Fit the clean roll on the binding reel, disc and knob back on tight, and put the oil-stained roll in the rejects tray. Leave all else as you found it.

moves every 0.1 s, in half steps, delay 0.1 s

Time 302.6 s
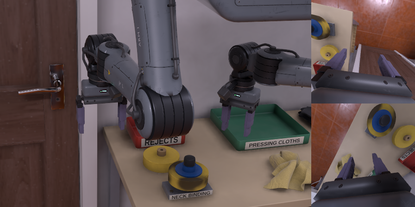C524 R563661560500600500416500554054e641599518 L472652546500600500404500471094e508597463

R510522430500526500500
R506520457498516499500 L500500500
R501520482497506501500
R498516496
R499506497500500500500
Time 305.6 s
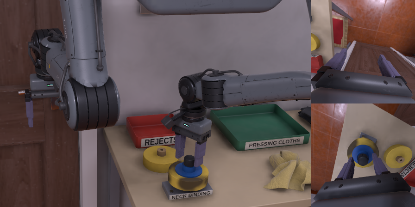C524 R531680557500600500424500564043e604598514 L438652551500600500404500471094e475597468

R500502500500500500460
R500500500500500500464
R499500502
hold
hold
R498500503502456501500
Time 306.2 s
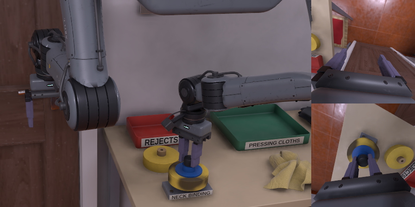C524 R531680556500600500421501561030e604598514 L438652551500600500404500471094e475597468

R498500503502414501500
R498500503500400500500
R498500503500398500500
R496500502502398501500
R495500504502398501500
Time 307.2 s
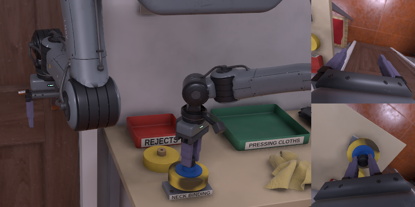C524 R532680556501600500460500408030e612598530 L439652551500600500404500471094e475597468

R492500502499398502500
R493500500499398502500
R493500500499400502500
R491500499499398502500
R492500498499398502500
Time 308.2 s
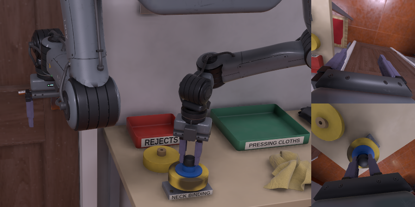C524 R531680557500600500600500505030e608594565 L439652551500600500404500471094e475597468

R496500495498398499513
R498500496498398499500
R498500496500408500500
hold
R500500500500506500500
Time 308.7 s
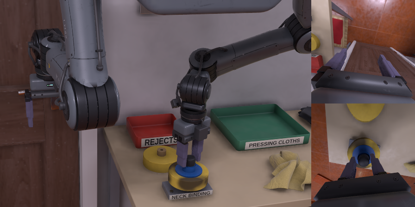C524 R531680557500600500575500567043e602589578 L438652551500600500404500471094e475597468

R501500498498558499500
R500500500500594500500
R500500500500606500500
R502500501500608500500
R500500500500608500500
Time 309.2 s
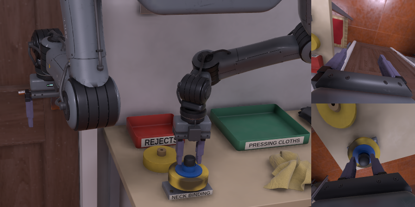C524 R531680557500600500598500482043e607594565 L438652551500600500404500471094e475597468

R501500498500608500500
R500500500500608500500e515518421
R500500500501608498500
R498500499501608498500
R498500499502606501500
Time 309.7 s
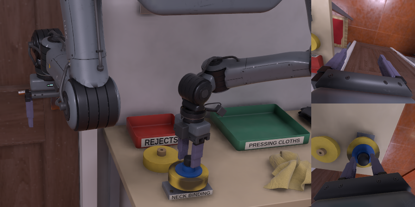C524 R531680556500600499543499410043e610598544 L438652551500600500404500471094e475598468

R500500500502606501500
R502500501500606500500
R500500500500606500500
R497500501503608499500
R499498502503606499500
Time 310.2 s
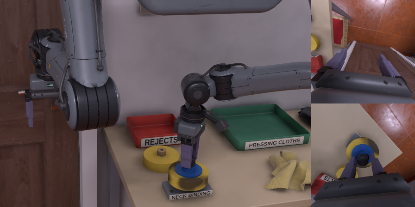C524 R531680557500600500436500423043e611598529 L438652551500600500404500471094e475598468

R500498500500606500500
R500500500500608500500
R498500499502606501500
R499500502502606501500
R500500500501608498500
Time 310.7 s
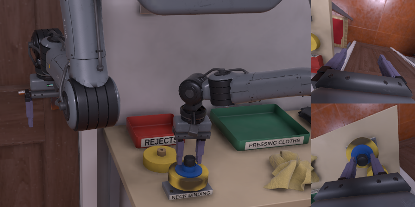C524 R531680557500600500400500506043e608598518 L438652551500600500404500471094e475598468

R500500500501608498500
R500500500500606500500
R500500500500606500500
R500500500501606498460e470502476
R499500502503608499460
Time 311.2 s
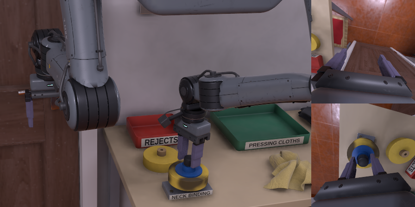C524 R531680557500600500464500593043e600598510 L438652551500600500404500471094e475598468

R501500503503600499460
R501500498500560500500
R500500500500520500460
hold
hold
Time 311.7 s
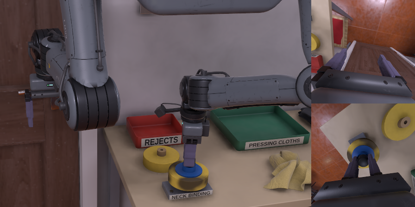C524 R531680557500600500501500600031e593598504 L438652551500600500404500471094e475598468

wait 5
R503500499
hold
hold
R503500499500456500500
R503500499500412500500e551502541
R502500501501398498500
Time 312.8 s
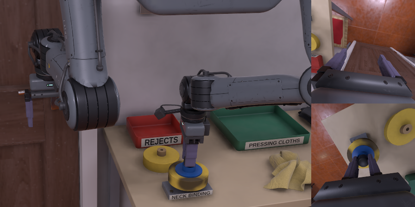C524 R531680556499600500460500592031e599598508 L438652551500600500404500471094e475597468

R502500501501396498500
R502500501501396498500
R501500503501396498500
R501500503500396500500
R500500504500396500500
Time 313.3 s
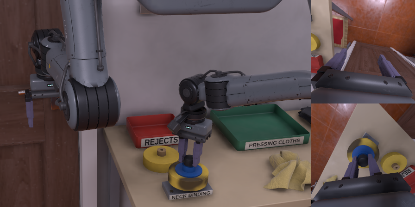C524 R531680556500600500402500517031e608598517 L439652551500600500404500471094e475597468

R500500504501396498500
R498500503501396498500
R497500505502396501500
R495500504502396501500
R495500504502396501500
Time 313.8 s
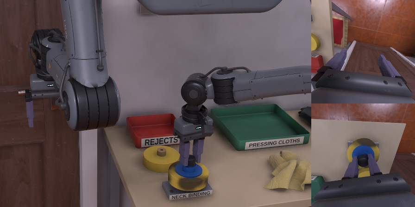C524 R532680556500600499431500428031e611598525 L439652551500600500404500471094e475597468

R494500503502396501500
R494500503502396501500e502502557
R494500503502396501500
R493500500502396501500
R493500500500396500500
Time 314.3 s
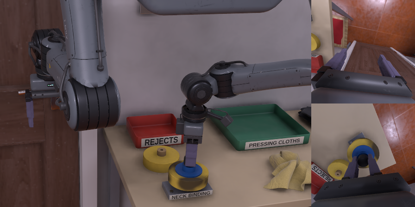C524 R532680557500600500512500401031e612598538 L439652551500600500404500471094e475597468

R493500500499396502500
R492500498499396502500
R492500498499396502500
R493500496499396502500
R495500497499396502500
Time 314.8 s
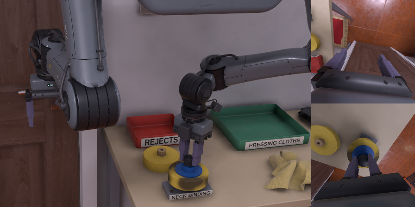C524 R532680557500600500593500464031e609596557 L439652551500600500404500471094e475597468

R496500495499396502500
R496500495499396502500
R499500495497396501512
R499500495498396499500
R500500496500406500500
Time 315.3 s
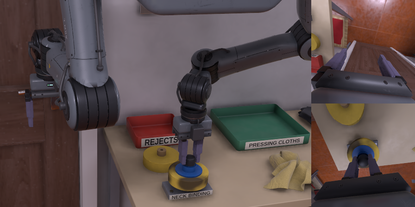C524 R531680557500600500581500558031e604591575 L438652551500600500404500471094e475597468

hold
R502500497498508499500
R498500499500560500500
R497500501500594500500
R500500500500606500500
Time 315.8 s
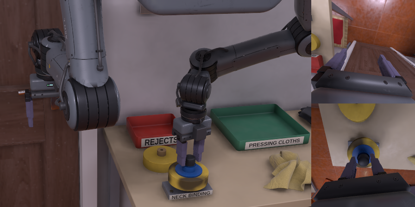C524 R531680556500600500597500524043e605592572 L438652551500600500404500471094e475597468

R502500501500608500500
R500500500502608501500
R500500500502608501500
R500500500500606500500
R500500500500608500500
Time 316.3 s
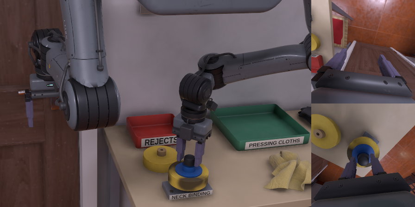C524 R531680557500600500577500436043e610597553 L438652551500600500404500471094e475597468

R498500499500608500500
R500500500500606500500
R499500502501606498500
R499500502501608498500
R498500499502608501500
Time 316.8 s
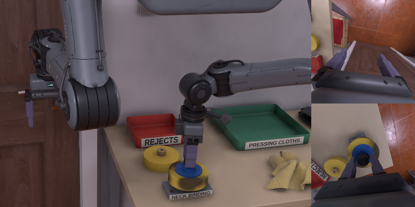C524 R531680557500600499483499402043e611598534 L438652551500600500404500471094e475597468

R500498500502606501500
R502498501502606501500
R500500500500606500500
R498500499500606500500
R498500499501608498500
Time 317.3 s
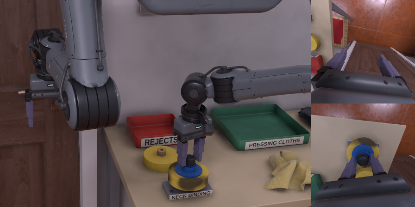C524 R531680556500600499403500475043e610598522 L438652551500600500404500471094e475597468

R499500502503608499500
R501500503502606501500
R500500500500606500500
R500500500500608500500
R499500502501608498500
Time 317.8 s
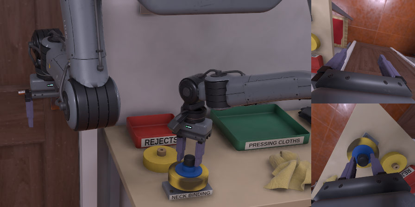C524 R531680557499600500423500563043e605598513 L438652551500600500404500471094e475597468

R500500500501606498460e471502479
R500500500500606500460
R502500501500600500460
R499502497501562498500
hold
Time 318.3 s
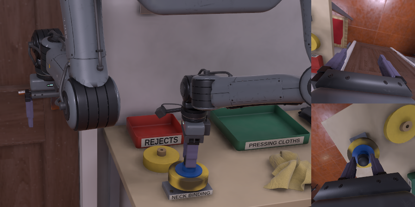C524 R531680556500600500500500600036e594598505 L438652551500600500404500471094e475597468

R502500504500502500464
R503500499500498500500
hold
hold
hold
R503500499500456500500e530502524
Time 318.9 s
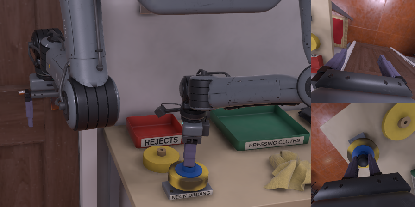C524 R531680557500600500501500600031e594598505 L438652551500600500404500471094e475597468

R503500499500412500500
R502498501500396500500
R502498501500394500500
R502500501500394500500
R501500503501396498500
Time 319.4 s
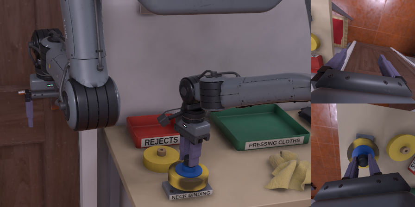C524 R531680556499600500422500562031e605598514 L439652551500600500404500471094e475597468

R501500503501396498500
R500500504500394500500
R500500504500394500500
R498500503500396500500
R498500503502396501500
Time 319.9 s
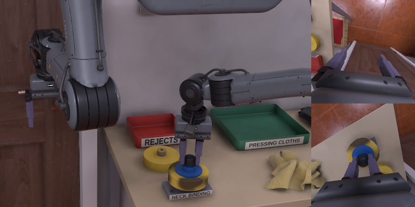C524 R531680556500600499405500470031e610598521 L439652551500600500404500471094e475597468

R495500504502394501500
R495500504500394500500
R495500504502394501500e504502553
R495500501502394501500
R495500501502396501500
